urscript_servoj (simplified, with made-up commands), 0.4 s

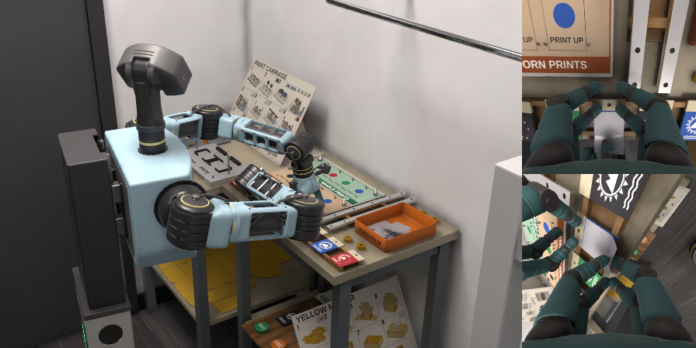R joints 77 -1 -98 95 43 -69 -109, 428 174 21, 47 33 -82, -67 -46 -57, 0, tips 18 -7 133, 19 7 133, -19 6 133, -19 -5 133. L joints 79 41 -87 95 -108 82 -26, 532 175 24, 17 3 -99, 17 -99 0, 19, tips 19 18 131, 19 -18 131, -19 -18 131, -19 17 131. Torso joints 683. Base. Camera -222 -1435 1018, 32 84 -44, 93 -36 -2
right: servoj([1.3461, -0.0223, -1.7152, 1.6520, 0.7548, -1.2039, -1.8986])
right: rq_move(255)
right: set_thumb([0.018, -0.007, 0.133])
right: set_index([0.019, 0.007, 0.133])
right: set_middle([-0.019, 0.006, 0.133])
right: set_ring([-0.019, -0.005, 0.133])
left: servoj([1.3733, 0.7158, -1.5178, 1.6516, -1.8820, 1.4321, -0.4494])
left: rq_move(211)
left: set_thumb([0.019, 0.018, 0.131])
left: set_index([0.019, -0.018, 0.131])
left: set_middle([-0.019, -0.018, 0.131])
left: set_ring([-0.019, 0.017, 0.131])
set_torso([0.683])
set_base([0.000, 0.000, 0.0000])

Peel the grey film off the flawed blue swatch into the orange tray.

right: servoj([1.3888, -0.0183, -1.6664, 1.6542, 0.8148, -1.2316, -1.9362])
right: rq_move(254)
right: set_thumb([0.018, 0.027, 0.109])
right: set_index([0.019, -0.037, 0.094])
right: set_middle([-0.019, -0.037, 0.095])
right: set_ring([-0.019, 0.039, 0.093])
left: servoj([1.3666, 0.7157, -1.5231, 1.6512, -1.8919, 1.4212, -0.4459])
left: rq_move(212)
left: set_ring([-0.019, 0.021, 0.132])
set_base([0.000, 0.000, 0.0001])
